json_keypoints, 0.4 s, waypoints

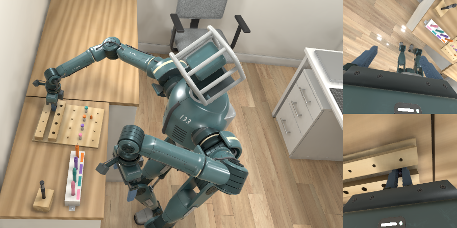R 490 -482 26, 0 0 -100, -42 -91 0, 12. L 440 254 451, 0 0 -100, 0 -100 0, 110. Base. Camera 734 791 1428, -41 -55 -72, -89 42 19
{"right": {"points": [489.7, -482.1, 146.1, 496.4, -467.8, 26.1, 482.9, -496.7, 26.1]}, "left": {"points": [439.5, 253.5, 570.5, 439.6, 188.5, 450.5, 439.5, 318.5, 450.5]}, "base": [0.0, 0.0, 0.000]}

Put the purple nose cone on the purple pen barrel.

{"right": {"points": [489.7, -475.7, 186.2, 493.8, -466.8, 66.1, 485.7, -485.0, 66.2]}, "base": [-0.2, -0.2, 0.000]}
